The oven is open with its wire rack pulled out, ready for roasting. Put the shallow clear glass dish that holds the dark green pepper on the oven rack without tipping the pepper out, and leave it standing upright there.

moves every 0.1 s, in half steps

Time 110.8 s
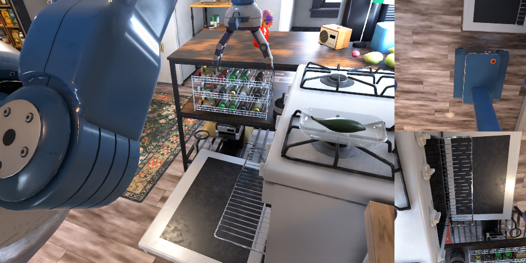C534 R526564424500600500409500541126t500425646i512574647m488574647e492483348 L411541444500600500591500460126t500575645i512426647m488426647e378460367

R496498494 L498500495
Rt500498499i500503499m500503499
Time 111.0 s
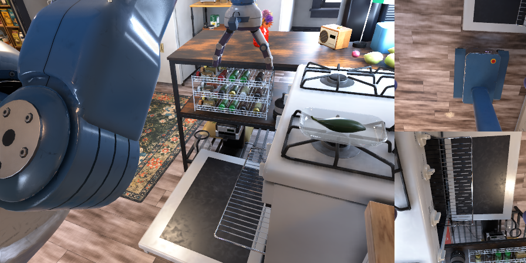C534 R526564425500600500409500541126t500425646i512574647m488574647e492483348 L411541444500600500591500460126t500575645i512426647m488426647e378460367

Rt500490494i500510495m500510495
Rt500481487i500520488m500520488
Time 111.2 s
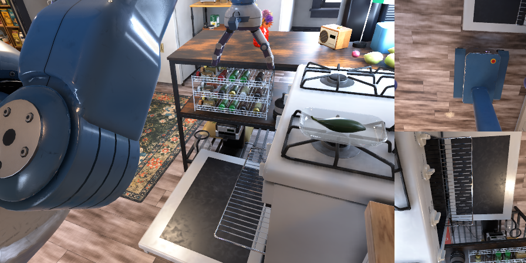C534 R526564425500600500409500541126t500420643i512579644m488579644e492483348 L412541444500600500591500460126t500575645i512426647m488426647e378460367

Rt500476482i500524484m500524484
Rt500482485i500520486m500520486
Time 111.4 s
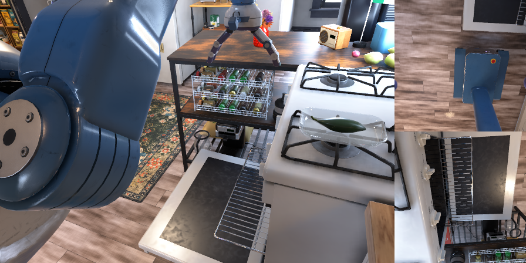C534 R526564425500600500409500541126t500405632i512594635m488594635e492483348 L412541444500600500591500460126t500575645i512426647m488426647e378460368

hold
hold
